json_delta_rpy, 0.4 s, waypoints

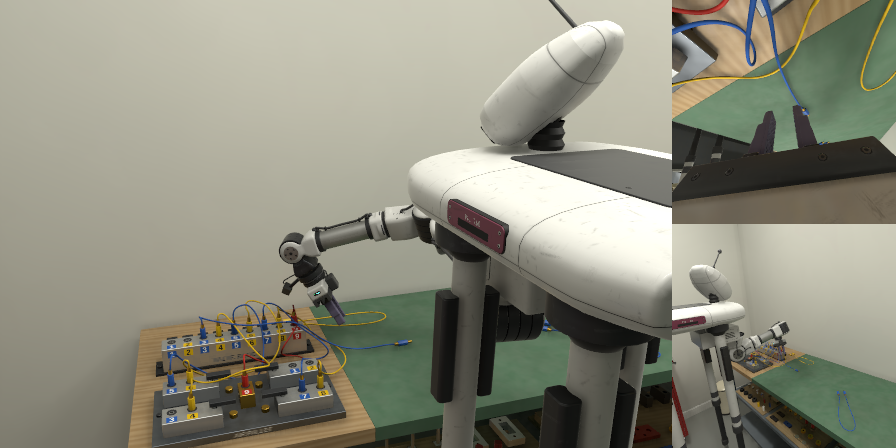R 739 173 109, -14 -49 -86, 96 -29 1, 26. Base. Camera -578 532 774, 92 -25 -29, -27 -96 -2

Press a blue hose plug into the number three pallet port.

{"arm": {"position": {"x": -8.2, "y": -115.9, "z": -51.5}, "rotation": {"roll": -18.6, "pitch": 5.2, "yaw": 18.6}}}
